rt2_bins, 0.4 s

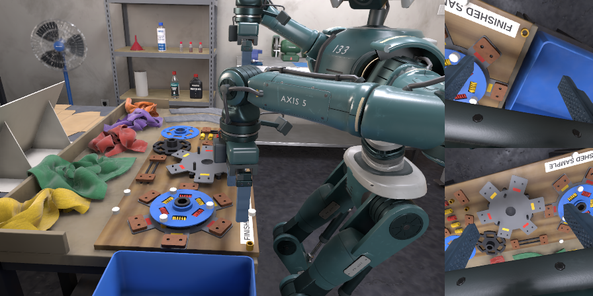R 348 56 315, 0 0 -100, 0 100 0, 110. L 359 354 140, 0 1 -100, -16 99 1, 110. Base. Camera 366 847 455, 4 -91 -40, -100 -5 2

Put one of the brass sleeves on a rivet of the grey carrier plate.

0 130 122 119 128 128 127 93 127 129 128 128 128 128 93 128 128 128
